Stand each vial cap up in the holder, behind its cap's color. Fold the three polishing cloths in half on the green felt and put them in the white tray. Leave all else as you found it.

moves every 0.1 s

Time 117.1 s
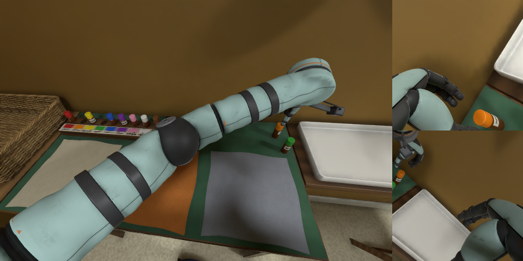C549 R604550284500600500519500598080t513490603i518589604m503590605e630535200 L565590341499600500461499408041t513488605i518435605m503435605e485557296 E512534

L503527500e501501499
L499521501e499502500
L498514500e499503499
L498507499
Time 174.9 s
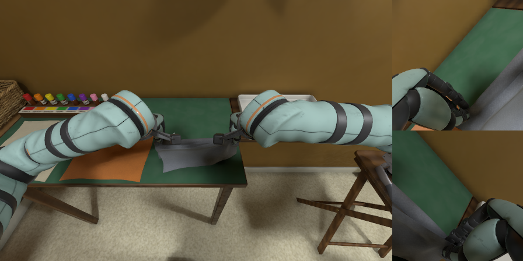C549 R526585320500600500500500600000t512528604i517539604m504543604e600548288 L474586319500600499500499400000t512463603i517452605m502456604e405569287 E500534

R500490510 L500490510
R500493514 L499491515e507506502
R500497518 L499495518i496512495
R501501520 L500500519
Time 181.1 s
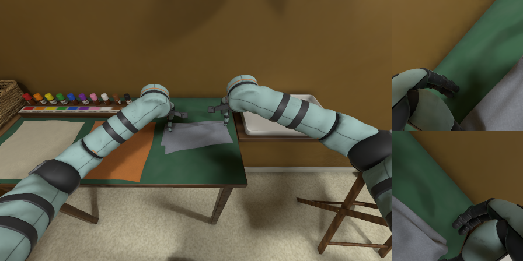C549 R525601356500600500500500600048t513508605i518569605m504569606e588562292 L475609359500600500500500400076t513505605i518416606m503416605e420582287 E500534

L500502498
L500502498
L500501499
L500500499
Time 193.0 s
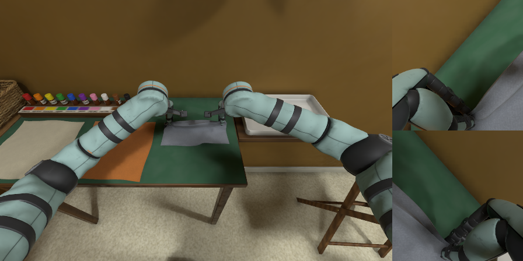C549 R523604356499600501500499600001t512527605i517540605m507542606e587565292 L475604356500600500500500400000t513473604i516461604m505462605e419581287 E500534

R500476488 L500475489
R500475487 L500475488
R500475487 L500475487
R500475487 L500475486
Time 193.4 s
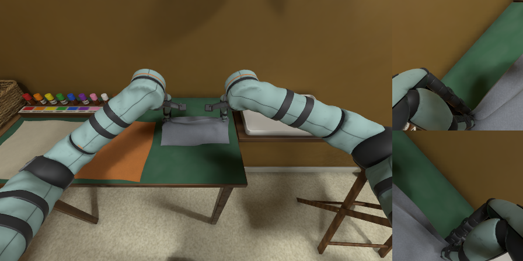C549 R523594351500600500500500600001t512527605i517540605m507542606e589559292 L475593351500600500500500400000t513473604i516462604m505462605e418578288 E500534

R500475487 L500476486
R500476487 L500475487
R500476486 L500475487
R500477486 L499477486
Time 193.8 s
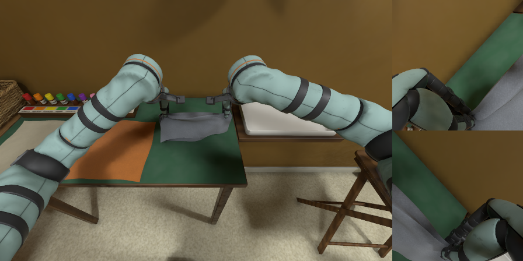C549 R523584345500600500500500600001t512527605i517540605m507542606e591553292 L475583345500600500500500400000t513473604i516462604m505462606e417574290 E500534

R500478488 L499479487
R500481489 L500481489
R500484491 L500484491
R500488493 L500487493
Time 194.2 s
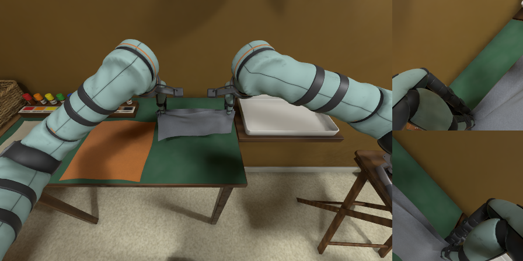C549 R523576341500600500500500600001t512527605i517540605m507542606e592547292 L475576341500600500500500400000t513473604i516462604m505462606e415568291 E500534

R500491494 L500490494
hold
R500497498
hold
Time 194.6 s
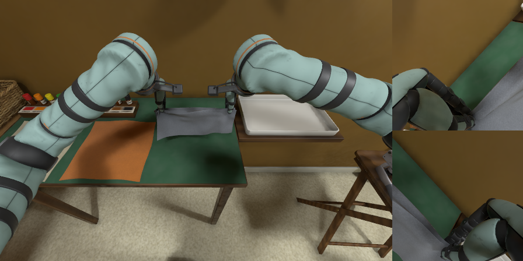C549 R523574340500600500500500600001t512527605i517540605m507542606e593545292 L475573340500600500500500400000t513473604i516462604m505462606e414566292 E500534

hold
L500498498
hold
hold
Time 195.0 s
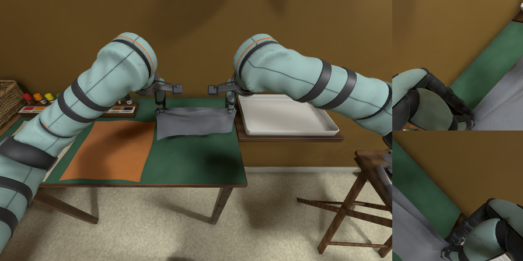C549 R523574340500600500500500600001t512527605i517540605m507542606e593545292 L475573340500600500500500400000t513473604i516462604m505462606e414565292 E500534

hold
hold
hold
hold
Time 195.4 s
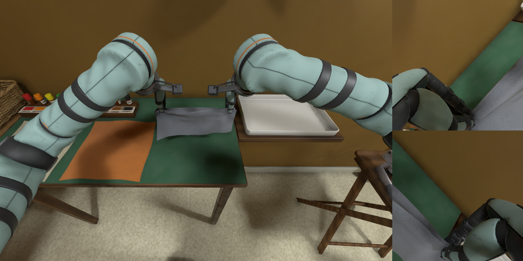C549 R523574340500600500500500600001t512527605i517540605m507542606e593545292 L475573340500600500500500400000t513473604i516462604m505462606e414565292 E500534

hold
B501497500
B502488500
B504477500
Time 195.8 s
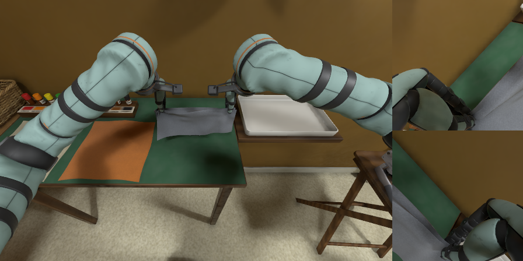C549 R524574340501600500500500600001t512527605i517540605m507542606e594545292 L475573340500600500500500400000t513473604i516462604m505462606e416566292 E500534

B507466500
B509456500
B510448500
B511442500
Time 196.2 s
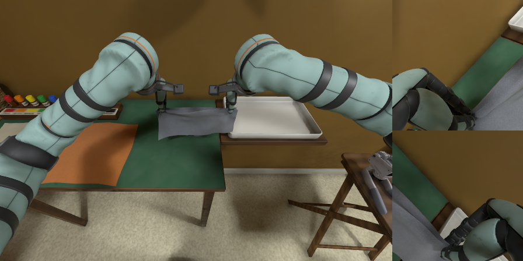C549 R524574340500600499500501600001t512527605i517540605m507542606e594545292 L475573340500600500500500400000t513473604i516462604m505462606e415565292 E500534

B512439500
B512437500
B512437499
B511441499
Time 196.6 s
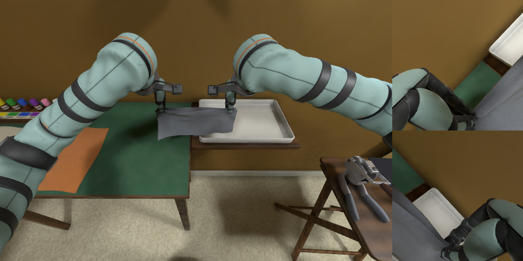C549 R523574340500600500500500600001t512527605i517540605m507542606e593545292 L475573340500600500500500400000t513473604i516462604m505462606e414566292 E500534

B510446500
B509454500
B508463500
R496498499 B505473500
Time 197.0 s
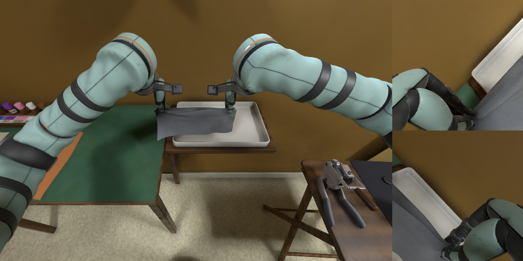C549 R523574339500600500500500600001t512527605i517540605m507542606e591545292 L474573339499600500500500400000t513473604i516462604m505462606e412565291 E500534

B503484500
hold
hold
hold
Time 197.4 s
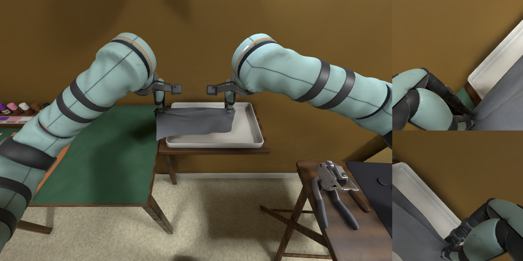C549 R523574340500600500500500600001t512527605i517540605m507542606e592545292 L474573339500600500500500400000t513473604i516462604m505462606e413566291 E500534

hold
hold
hold
hold
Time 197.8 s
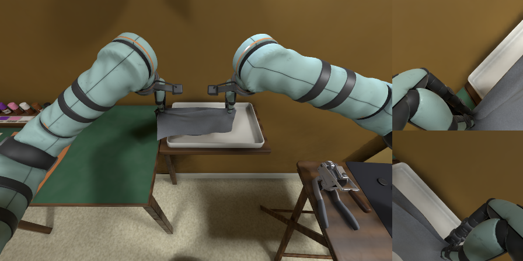C549 R523574340500600500500500600001t512527605i517540605m507542606e592545292 L475573340500600500500500400000t513473604i516462604m505462606e414566292 E500534

hold
hold
hold
hold
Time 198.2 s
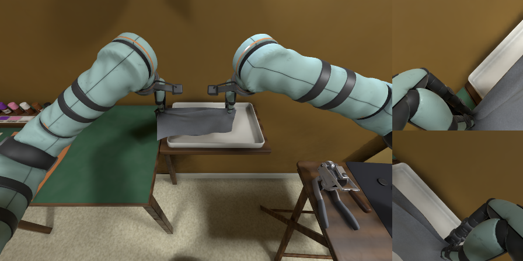C549 R523574340500600500500500600001t512527605i517540605m507542606e593545292 L475573340500600500500500400000t513473604i516462604m505462606e414566292 E500534

hold
R504499499 L504499499
R509499500 L509499500
R514499501 L514499501
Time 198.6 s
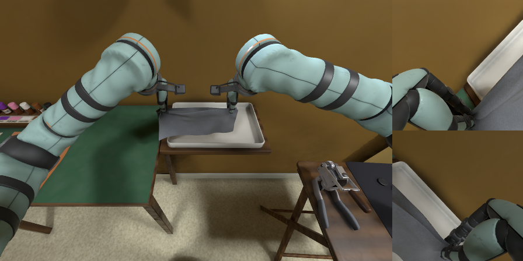C549 R525574340500600500500500600001t512527605i517540605m507542606e594546291 L477574340500600500500500400000t513473604i516462604m505462606e416565292 E500534

R518500502 L518500501
R521501502 L520500502
R522501502 L521501502
R521503502 L521503502
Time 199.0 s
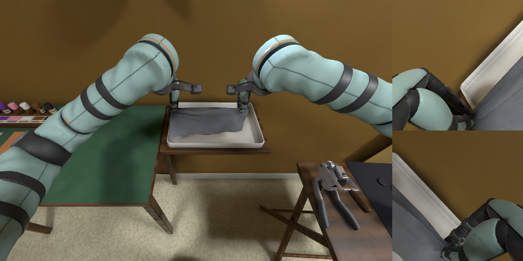C549 R534575341500600500500500600001t512527605i517540605m507542606e600547287 L485575341500600499500499400000t513473604i516462604m505462606e423565295 E500534

R520505503 L520506503
R516510504 L515511504e517512500
R511516505 L510516504
R506518506 L505519505
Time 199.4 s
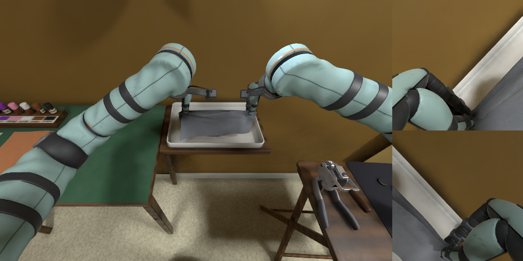C549 R541580344500600499500501600001t512527605i517540605m507542606e605550284 L492580344500600499500499400000t513473604i516462604m505462606e429568295 E500534

R501519506 L501519506
R499518508 L499518508
R499517512 L499516511
R499514515 L499514515
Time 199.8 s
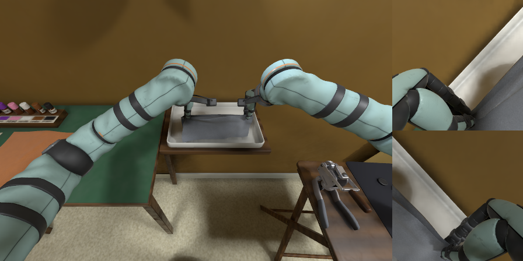C549 R541589348500600499500501600001t512527605i517540605m507542606e604556284 L493589348500600499500499400000t513473604i516462604m505462606e430573294 E500534

R500512516 L499513517
R500511517 L499511517
R499511518 L499510517
R499511518 L499510517
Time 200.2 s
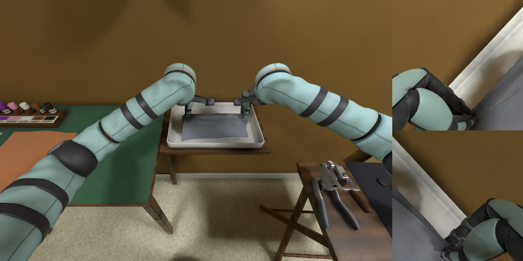C549 R541595356500600499500501600001t512527605i517540605m507542606e599560286 L492595356500600499500499400000t514473604i516462604m505462606e432573294 E500534

R499512517 L499512517
R500513516 L499513516
R500514515 L499514515
R499514513 L499514514
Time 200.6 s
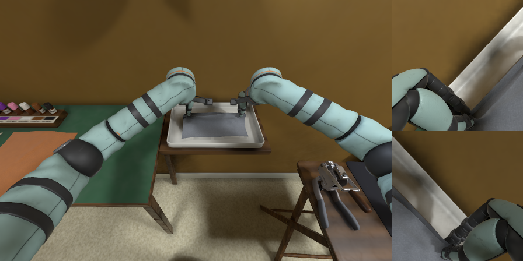C549 R541601364500600499500501600001t512527605i517540605m507542606e595563288 L492601364500600499500499400000t514473604i516462604m505462606e435573294 E500534

R499514513 L499514512
R500513511 L500513510
R500511508 L500510508
R500507505 L499506506
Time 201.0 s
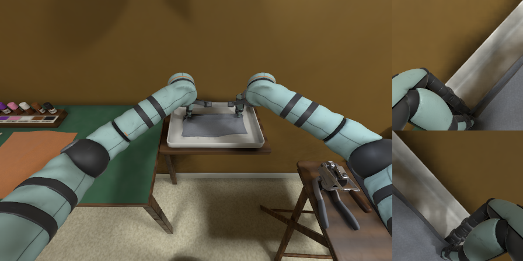C549 R541608369500600499500501600001t512527605i517540605m507542606e591566289 L492608369500600499500499400000t514473604i516462604m505462606e438573294 E500534

R499504503501500500500 L499503503
L500501500
hold
hold
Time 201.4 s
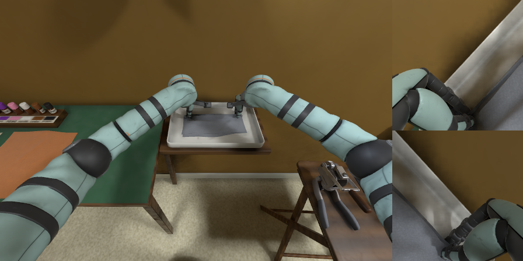C549 R541609370500600500500500600001t512527605i517540605m507542606e590567289 L492609370500600500500500400000t514473604i516462604m505462606e439573294 E500534

L499498499
Li500511495
Rt502518494i500496498m497497498 Lt501487496i501503499m498500498
Rt501501498i501513502m497509500 Lt500501499i501487502m499485501
Rt501489499i501521501m498518500 Lt499511500i501476501m499475500
Rt501485500i500520500m498522500 Lt499515501i500477501m500479500
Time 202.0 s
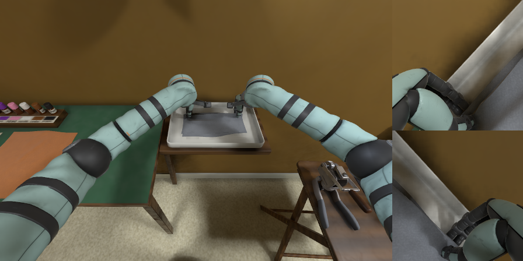C549 R541609370500600500500500600017t513524604i518554606m504554606e590567289 L492609370500600500500500400018t513477604i518447606m504445606e439573294 E500534

Ri500516499m499515499 Lt499512501i500483499
Rt500494500i500507499 Lm500494499
Li500498500
hold
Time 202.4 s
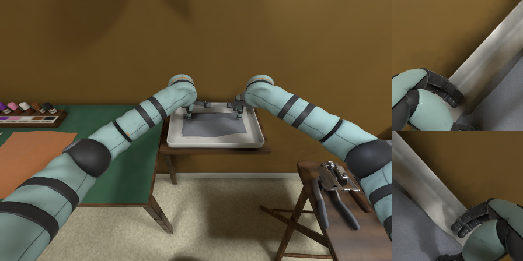C549 R541609370500600500500500600037t513514604i518564605m503565605e590567289 L492609370500600500500500400037t513486604i518436605m504436605e439573294 E500534

hold
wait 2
R499493499t500497500i500504500m500503500 L499494498t500503500i500496500m500497501
R499488499 L500488498
R500482499 L500482498
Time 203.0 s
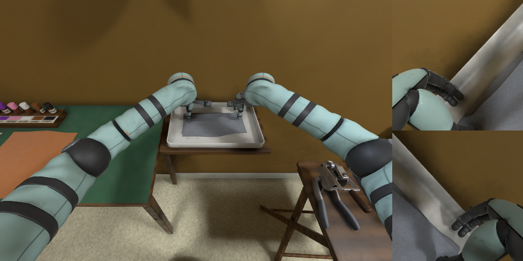C549 R541607370500600500500500600041t513513604i518567605m503567605e590566290 L492607370500600500500500400042t513488604i518434606m504433606e439572294 E500534

R499477498 L499478498
R498473495 L498473495
R496471491 L496470490
R492475481 L491476480
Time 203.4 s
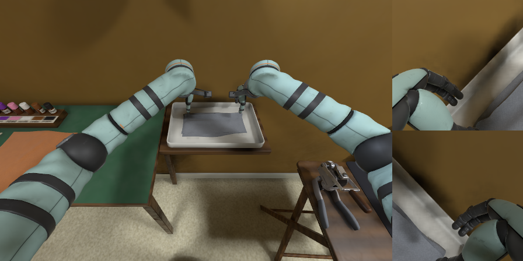C549 R541597369500600500500500600043t513512604i518568605m503568605e591561290 L492596368500600500500500400044t512489604i518432606m504433606e437569295 E500534

R487483471 L486485471e477505496
R485491466 L484492466500499500500
R484497464 L483497464
R485499464 L483499464
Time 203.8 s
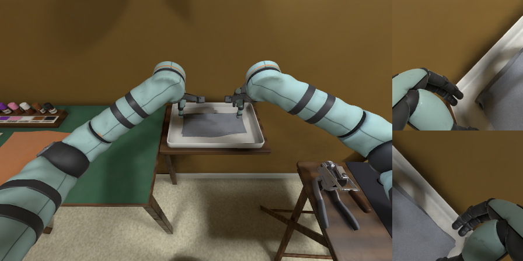C549 R535593355500600501500499600043t513511604i518568605m503568605e596560288 L486593355500600501501501400044t512489604i518432606m504433606e426574292 E500534

R485499464 L484499464
R485499465 L484499465
R485499467 L485499467
R487499471 L487500471
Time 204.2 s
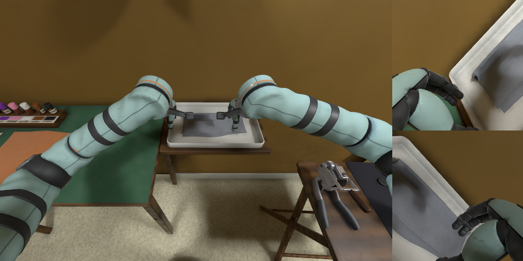C549 R529593341500600501500499600043t513511604i518568605m503568605e597560288 L479592340500600501501501400044t512489604i518432606m504433606e416578288 E500534

R489499475 L489500476
R492499481 L492499481
R494499486 L494499486
R497499492 L497499492
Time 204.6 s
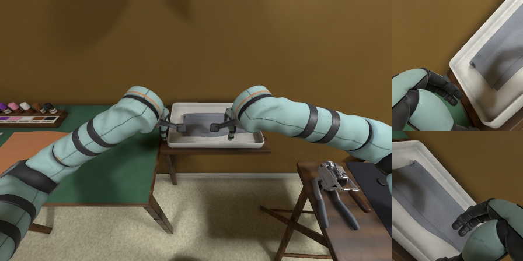C549 R525593332500600500500500600043t513511604i518568605m503568605e597559288 L475593332500600501501501400044t512489604i518432606m504433606e411579285 E500534

hold
hold
R500498499
hold
